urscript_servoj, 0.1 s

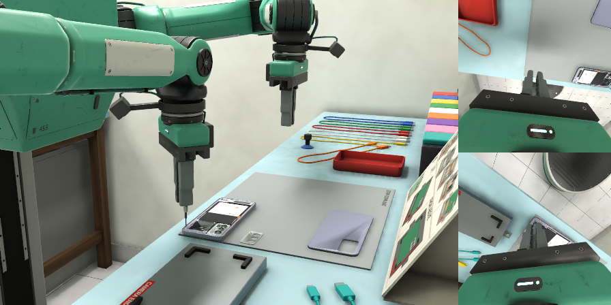R joints 94 40 -98 124 -91 84 38, 452 -126 64, 0 0 -100, -71 70 0, 8. L joints 100 47 -95 114 97 -90 66, 521 198 131, -1 0 -100, -1 -100 0, 8. Torso joints 537. Base. Camera 807 -786 337, -38 89 -26, 92 39 0
servoj([1.6354, 0.6940, -1.7025, 2.1628, -1.5821, 1.4681, 0.6717]) # right
rq_move(235) # right
servoj([1.7434, 0.8221, -1.6531, 1.9913, 1.6970, -1.5673, 1.1524]) # left
rq_move(236) # left
set_torso([0.537])
set_base([0.000, 0.000, 0.0000])

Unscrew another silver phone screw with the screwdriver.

servoj([1.6409, 0.6939, -1.7202, 2.1648, -1.5869, 1.4538, 0.6733]) # right
rq_move(255) # right
servoj([1.7459, 0.8218, -1.6515, 1.9901, 1.7001, -1.5698, 1.1517]) # left
rq_move(234) # left
set_torso([0.535])
set_base([0.000, 0.000, 0.0003])
